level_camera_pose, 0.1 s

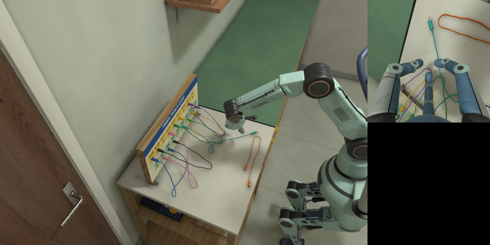R 210 1090 961, 20 89 40, -47 45 -76, 28, tips 0 -22 147, 19 11 147, -19 11 146. Base. Camera 1198, -4 73 68, 100 6 0
R553773490520589540453545424028t500500500i500500500m500500500 B500500500

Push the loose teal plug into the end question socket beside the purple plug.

R556774491531587539445550433027i501500500
